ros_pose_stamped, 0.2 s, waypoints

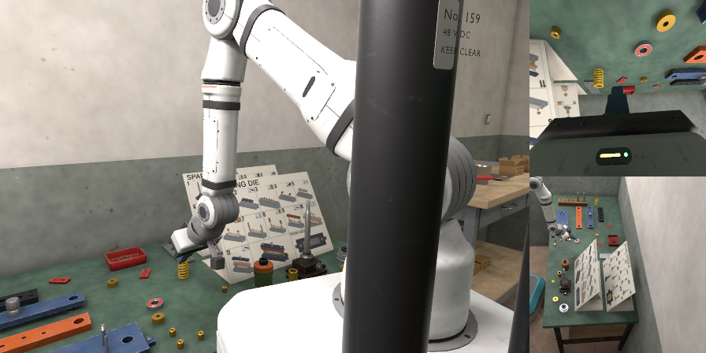R 555 216 119, 64 28 -71, -40 92 0, 0. Base. Camera -225 290 462, 92 -35 -18, -35 -94 0
pose: {position: {x: 0.5554, y: 0.2157, z: 0.1186}, orientation: {x: -0.188, y: 0.906, z: 0.079, w: 0.371}}
gripper: {position: 0.0000}
base: {forward: 0.0000, left: 0.0000, turn_left: 0.000}

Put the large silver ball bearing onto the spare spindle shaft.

pose: {position: {x: 0.5566, y: 0.2473, z: 0.0986}, orientation: {x: -0.189, y: 0.906, z: 0.079, w: 0.372}}
gripper: {position: 0.0400}
base: {forward: -0.0003, left: 0.0000, turn_left: 0.000}
